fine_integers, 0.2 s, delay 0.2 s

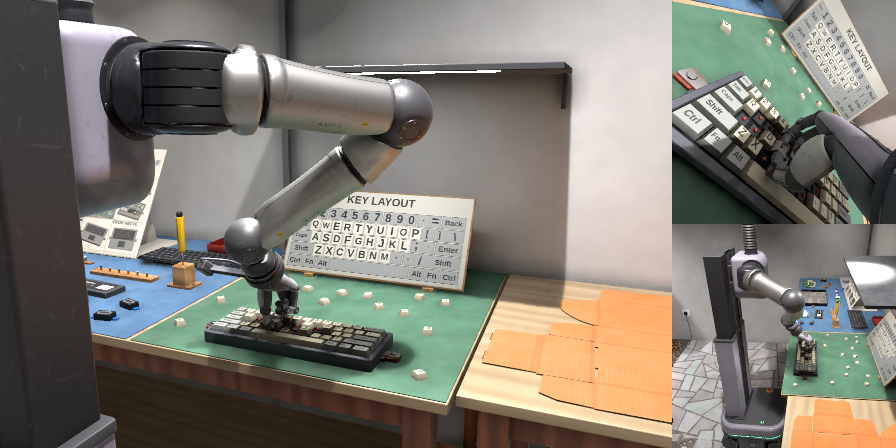R 335 -112 23, 0 0 -100, 100 -3 0, 6, tips 15 25 90, 16 51 92, 6 37 56, -8 35 50. Base. Camera -497 -587 421, 89 39 -22, 40 -92 -1
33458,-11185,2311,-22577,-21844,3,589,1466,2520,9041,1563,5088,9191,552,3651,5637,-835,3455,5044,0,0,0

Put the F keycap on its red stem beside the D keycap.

33420,-11203,2137,-22579,-21839,6,611,1466,2420,9041,1556,5188,9196,550,3649,5685,-835,3456,5127,1,16,1
